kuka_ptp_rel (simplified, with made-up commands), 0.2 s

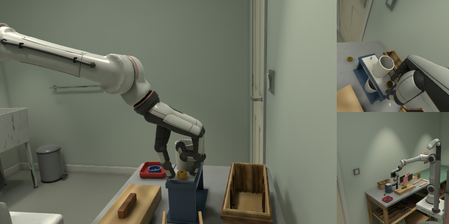R joints -6 -4 112 4 43 -35, 592 115 963, 0 0 -100, 93 36 0, 20, tips 21 37 177, 21 95 178, 9 62 106, -14 57 93, -30 55 84. Torso joints 367. Camera 685 -520 1245, -18 96 -19, 98 17 -6

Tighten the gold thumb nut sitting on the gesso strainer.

PTP_REL {A1 0.02, A2 0.03, A3 0.02, A4 0.05, A5 -0.06, A6 -0.04}
GRIP(20.1)
